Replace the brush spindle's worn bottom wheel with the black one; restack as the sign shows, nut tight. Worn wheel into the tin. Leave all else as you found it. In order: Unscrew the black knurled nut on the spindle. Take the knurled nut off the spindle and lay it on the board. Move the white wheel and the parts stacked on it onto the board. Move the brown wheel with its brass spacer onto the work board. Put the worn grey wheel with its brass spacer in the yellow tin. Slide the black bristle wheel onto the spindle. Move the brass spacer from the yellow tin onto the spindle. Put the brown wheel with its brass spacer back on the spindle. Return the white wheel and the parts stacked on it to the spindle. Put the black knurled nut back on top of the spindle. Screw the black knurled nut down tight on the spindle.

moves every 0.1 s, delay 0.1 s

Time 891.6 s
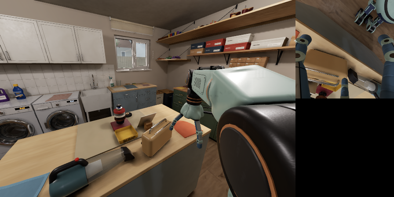C520 R545576347500600500423500437142t500418647i571541647m429541647e530519262 E462519

hold
R500498500
R500493500e501493500
R500487500e502486499
R500481500e503481499
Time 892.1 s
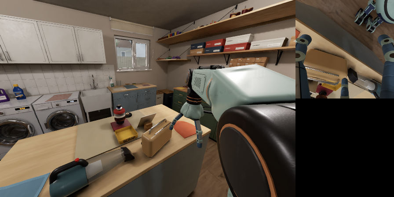C520 R545575348500600500423500437142t500418647i571541647m429541647e530519263 E462519

R500477500e503480500
R500475500e502479500
R500476500e502480500
R500478500e502480500
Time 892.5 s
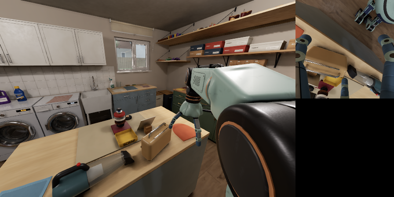C520 R545574348500600500423500437142t500418647i571541647m429541647e530520263 E462519

R500480501e501480500
R500479501e501479500
R499479500e501479499
R499479500e501479499
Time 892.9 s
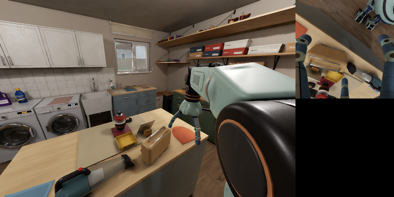C520 R544573349500600500423500437142t500418647i571541647m429541647e530520264 E462519

R500480500e501479499
R500479500e501478500
R500479501e501477499
R500479501e501476499
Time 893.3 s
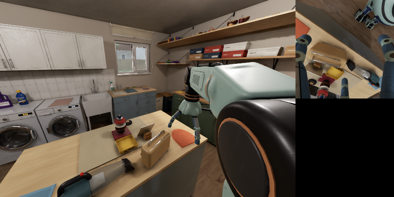C520 R544573349500600500423500437142t500418647i571541647m429541647e530519264 E462519

R500481500e501476499
R500485500e501476498
R500491499e501480499
hold
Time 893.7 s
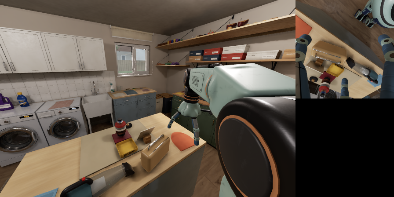C520 R543575350500600500423500437142t500418647i571541647m429541647e531519265 E462519

hold
hold
hold
hold
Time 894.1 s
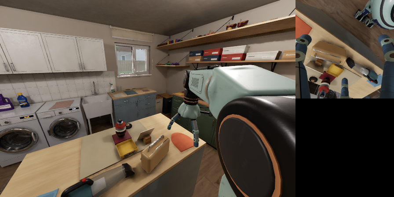C520 R543577350500600500423500437142t500418647i571541647m429541647e530518265 E462519

hold
B500502504
B500506509
B500510516
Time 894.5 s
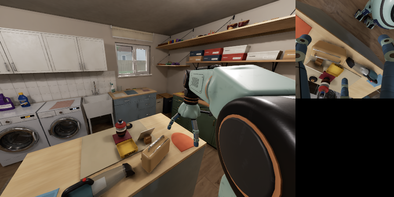C520 R543577350500600500423500437142t500418647i571541647m429541647e530518264 E462519

B500513522
B500517528
B499521533
B499524539
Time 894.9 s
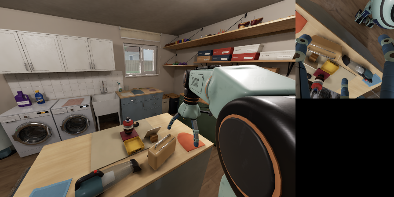C520 R543577350500600500423500437142t500418647i571541647m429541647e531518265 E462519

B499527544
B499529547
B498532552
B498533554
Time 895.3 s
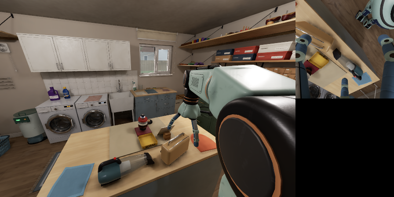C520 R543577350500600500423500437142t500418647i571541647m429541647e532518265 E462519

B498535558
B498537561
B498538562
B498539563
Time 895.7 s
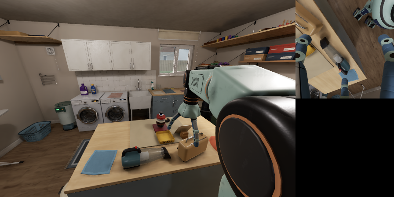C520 R543577350500600500423500437142t500418647i571541647m429541647e531518264 E462519

B498539564
B498538563
B498538562
B498537560
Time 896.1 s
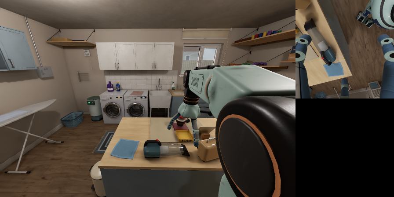C520 R543576350500600500423500437142t500418647i571541647m429541647e531518264 E462519

B498536560
B498534557
B498533553
B498530549
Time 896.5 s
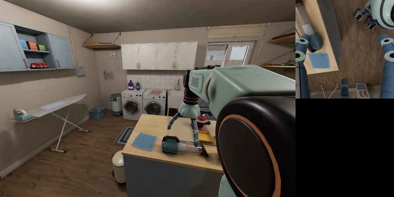C520 R543576350500600500423500437142t500418647i571541647m429541647e531518264 E462519

B499528546
B499525541
B499521535
B499518530
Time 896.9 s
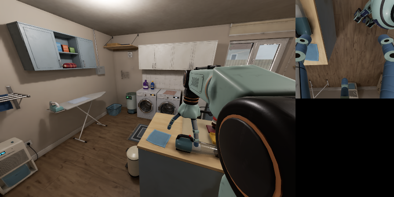C520 R543576350500600500423500437142t500418647i571541647m429541647e531518264 E462519

B500515524
B500512519
B500508513
B500503506
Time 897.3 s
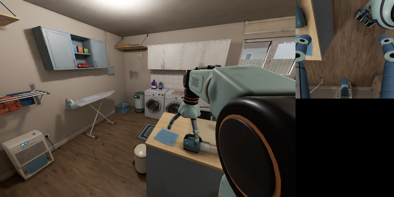C520 R543576350500600500423500437142t500418647i571541647m429541647e531518265 E462519

hold
hold
hold
hold
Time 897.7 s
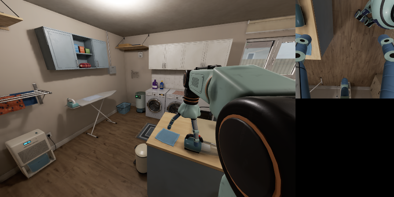C520 R543576350500600500423500437142t500418647i571541647m429541647e531518264 E462519

hold
B502501499
B505502498
B508503498
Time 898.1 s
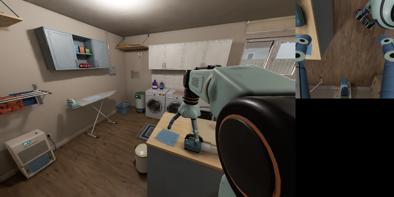C520 R543576350500600500423500437142t500418647i571541647m429541647e531518264 E462519

B511505497
B514506495
B518507493
B521508493
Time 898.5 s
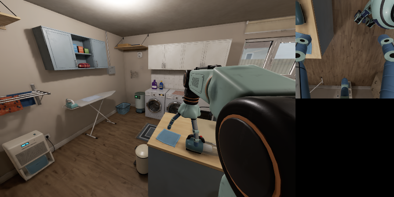C520 R543576350500600500423500437142t500418647i571541647m429541647e531518264 E462519

B524510492
B526511491
B529512490
B533513489
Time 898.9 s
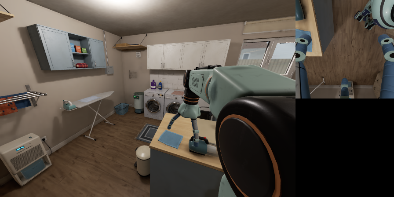C520 R543576350500600500423500437142t500418647i571541647m429541647e532518264 E462519

B536514488
B538515487
B541516486
B543517485
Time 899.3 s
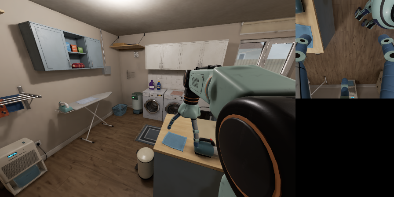C520 R543576350500600500423500437142t500418647i571541647m429541647e533518263 E462519

B545518484
B549519483
B552520482
B553521482
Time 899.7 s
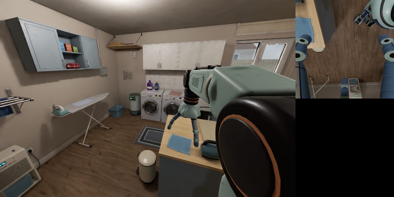C520 R543576350500600500423500437142t500418647i571541647m429541647e531518264 E462519

B554522481
B557523480
B559523480
B560523480
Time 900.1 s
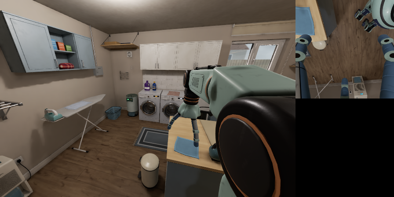C520 R543576350500600500423500437142t500418647i571541647m429541647e531518265 E462519

B562524479
B563525478
B565526477
B568526477
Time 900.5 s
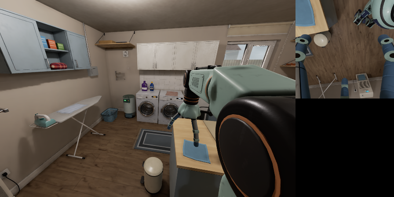C520 R543576350500600500423500437142t500418647i571541647m429541647e530518265 E462519

B567526477
B568526477
B570527476
B571528476
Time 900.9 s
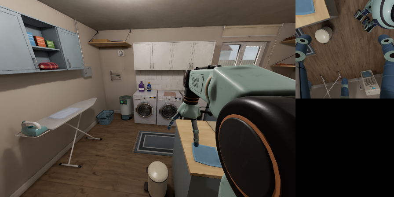C520 R543576350500600500423500437142t500418647i571541647m429541647e530518265 E462519

B572528475
B572528475
B572528475
B571527476
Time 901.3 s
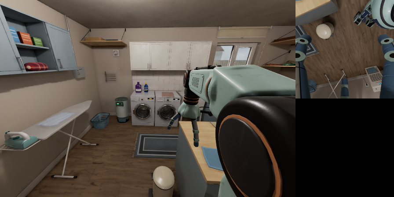C520 R543576350500600500423500437142t500418647i571541647m429541647e534518262 E462519

B572528476
B573528475
B570527476
B572528475
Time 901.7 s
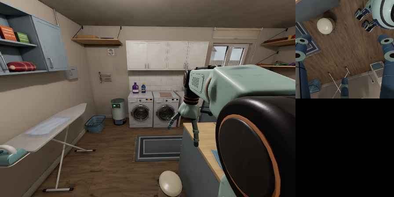C520 R543576350500600500423500437142t500418647i571541647m429541647e531518264 E462519

B570527476
B570527476
B568526477
B567526477
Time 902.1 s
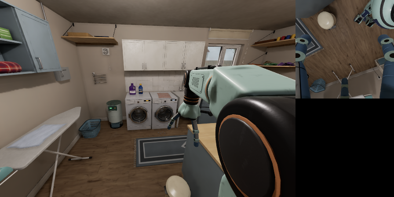C520 R544576350500600500423500437142t500418647i571541647m429541647e535518262 E462519

B567526477
B564525478
B563525478
B561524479
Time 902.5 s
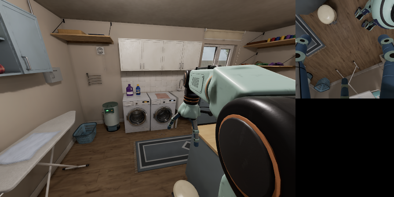C520 R543576350500600500423500437142t500418647i571541647m429541647e534518262 E462519

B559523480
B558523480
B557522480
B556522481
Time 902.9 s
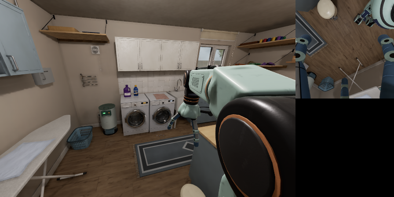C520 R543576350500600500423500437142t500418647i571541647m429541647e534518263 E462519

B553521482
B549520483
B548519483
B545517485
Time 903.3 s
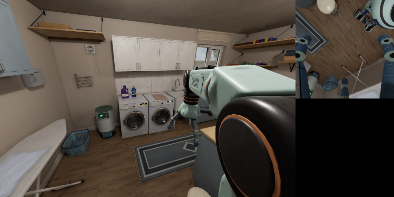C520 R543576350500600500423500437142t500418647i571541647m429541647e533518263 E462519

B542516486
B540516486
B536515487
B535514488
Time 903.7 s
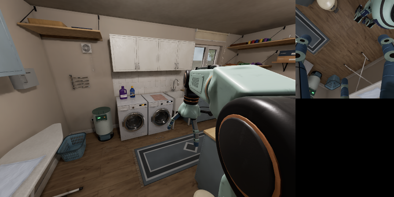C520 R543576350500600500423500437142t500418647i571541647m429541647e531518264 E462519

B532513489
B529512490
B526511491
B522509492
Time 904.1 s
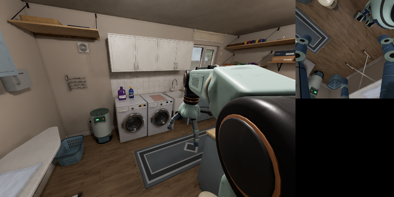C520 R543576350500600500423500437142t500418647i571541647m429541647e531518264 E462519

B519508493
B517507494
B514505496
B511504497
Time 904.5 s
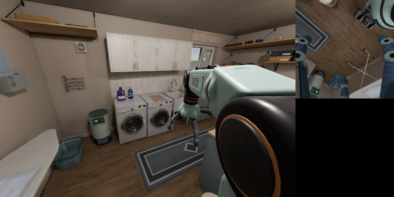C520 R543576350500600500423500437142t500418647i571541647m429541647e531518264 E462519

B507503498
hold
B501500499
B503500498
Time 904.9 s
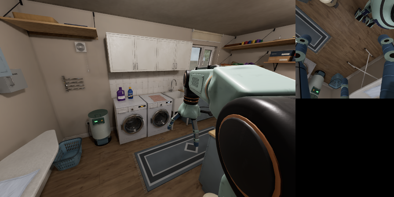C520 R543576350500600500423500437142t500418647i571541647m429541647e531518264 E462519

B506501496
B510501494
B514501491
B517501489
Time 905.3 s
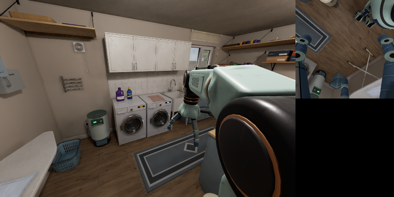C520 R543576350500600500423500437142t500418647i571541647m429541647e531518264 E462519

B521501487
B524502485
B527502483
B530502481
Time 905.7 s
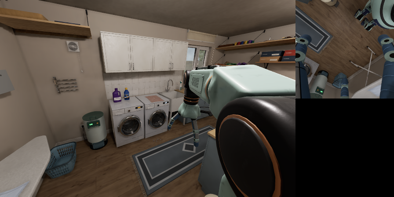C520 R543576350500600500423500437142t500418647i571541647m429541647e532518263 E462519

B533502479
B536502477
B539502475
B542502473
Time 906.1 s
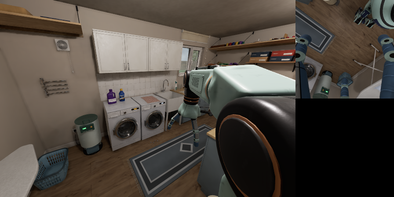C520 R543576350500600500423500437142t500418647i571541647m429541647e532518263 E462519

B545502471
B548503469
B551503467
B554503466
